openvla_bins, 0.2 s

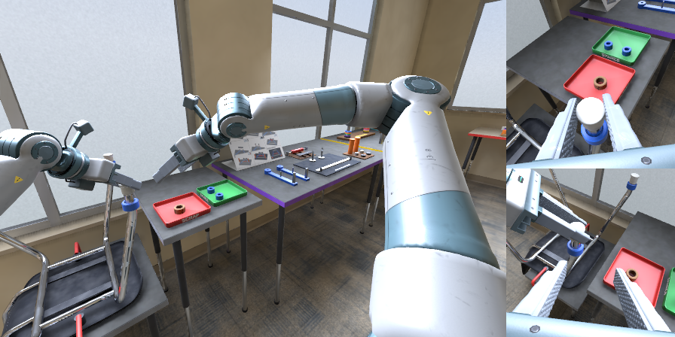R -219 10 569, -71 44 55, 45 -32 83, 70. L -361 47 626, 16 31 94, 98 7 -19, 36. Base. Camera 478, 0 -93 -36

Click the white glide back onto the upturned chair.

128 128 128 128 128 128 139 128 138 132 128 128 128 0 128 128 128
